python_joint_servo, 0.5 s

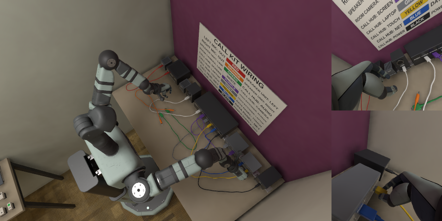R joints 100 9 4 76 39 8 89, 589 -405 51, 50 -3 -87, -8 -100 -1, 2, tips 12 30 104, 13 51 105, 5 38 53, -8 36 46. L joints 145 22 13 130 22 24 14, 479 219 205, 9 -20 -98, -94 -33 -1, 13, tips 13 -22 104, 13 -57 105, 5 -37 62, -9 -34 55. Torso joints 808. Base. Camera 185 -385 1411, 16 39 -91, 83 -55 -9
right.servo_j([1.751, 0.166, 0.069, 1.328, 0.688, 0.139, 1.551])
right.gripper.move(0.002)
right.move_thumb(0.012, 0.030, 0.104)
right.move_index(0.013, 0.051, 0.105)
right.move_middle(0.005, 0.038, 0.053)
right.move_ring(-0.008, 0.036, 0.046)
left.servo_j([2.523, 0.388, 0.219, 2.268, 0.385, 0.428, 0.239])
left.gripper.move(0.013)
left.move_thumb(0.013, -0.022, 0.104)
left.move_index(0.013, -0.057, 0.105)
left.move_middle(0.005, -0.037, 0.062)
left.move_ring(-0.009, -0.034, 0.055)
torso.move(0.808)
base.move(0.000, 0.000, 0.000)

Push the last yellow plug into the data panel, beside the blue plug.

right.servo_j([1.720, 0.148, 0.072, 1.232, 0.685, 0.084, 1.523])
right.gripper.move(0.000)
right.move_thumb(0.021, 0.062, 0.086)
right.move_index(0.020, 0.020, 0.087)
left.servo_j([2.516, 0.387, 0.220, 2.257, 0.382, 0.421, 0.235])
left.move_thumb(0.012, -0.022, 0.104)
left.move_index(0.012, -0.057, 0.105)
